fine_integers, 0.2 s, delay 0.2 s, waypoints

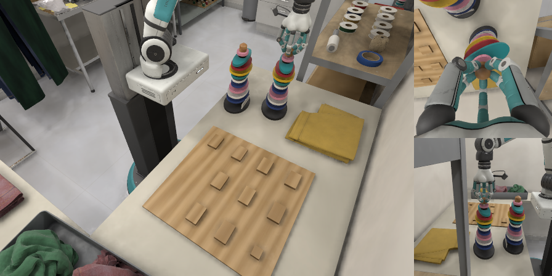R 481 323 322, 0 0 -100, 90 44 0, 25, tips 0 -20 147, 19 -6 147, 12 17 147, -12 18 146, -20 -6 146. Base. Camera 719 -626 842, -37 54 -76, 83 56 0
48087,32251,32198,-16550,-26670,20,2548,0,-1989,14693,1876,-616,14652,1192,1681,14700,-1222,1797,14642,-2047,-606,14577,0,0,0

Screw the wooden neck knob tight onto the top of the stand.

48074,32209,32005,-26054,-17631,58,957,0,-848,14160,552,-284,13945,-120,392,13811,-331,215,13755,-448,27,13669,-33,-20,-4
